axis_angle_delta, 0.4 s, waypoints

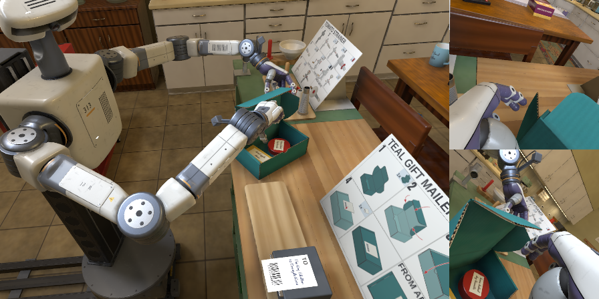R 642 80 203, 27 41 -87, 20 86 46, 85, tips 15 -3 124, 24 96 125, 6 97 126, -10 40 66, -22 39 60. L 681 295 189, 11 -79 -60, -97 -23 13, 85, tips 15 3 124, 23 -97 125, 6 -97 125, -10 -40 66, -22 -39 60. Base. Camera 622 -670 763, -12 74 -66, 99 13 -4

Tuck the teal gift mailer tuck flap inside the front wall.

right position: -5.3 -0.8 6.4; rotation: 0.05 -0.19 -0.98 15.4; gripper: 8.6; thumb: 0.0 0.0 0.0; index: 0.0 0.1 0.0; middle: 0.0 0.0 0.0; ring: 0.0 0.0 -0.1; little: 0.0 0.0 0.0
left position: 0.0 0.0 0.0; gripper: 8.5; thumb: 0.0 0.0 0.0; index: 0.0 0.0 0.0; middle: 0.0 0.0 0.0; ring: 0.0 0.0 0.0; little: 0.0 0.0 -0.1
base: 0.0 0.0 0.0
